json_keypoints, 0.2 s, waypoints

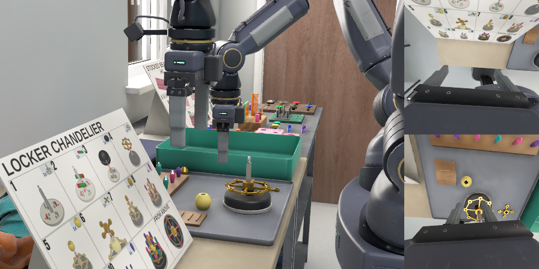R 444 -133 134, 0 0 -100, 18 -98 0, 46. L 401 280 280, 0 0 -100, 0 -100 0, 110. Base. Camera 167 1071 461, 26 -94 -22, -96 -27 2
{"right": {"points": [443.7, -132.7, 254.1, 437.8, -100.2, 134.1, 449.6, -165.4, 134.1]}, "left": {"points": [401.2, 280.3, 400.4, 400.9, 215.3, 280.4, 400.9, 345.3, 280.3]}, "base": [0.0, 0.0, 0.000]}

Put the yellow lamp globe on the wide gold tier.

{"right": {"points": [473.4, -116.7, 215.4, 463.3, -85.2, 95.4, 483.4, -148.4, 95.4]}, "left": {"points": [400.4, 280.3, 400.7, 400.2, 215.3, 280.7, 400.2, 345.3, 280.7]}, "base": [-0.1, -0.1, 0.000]}
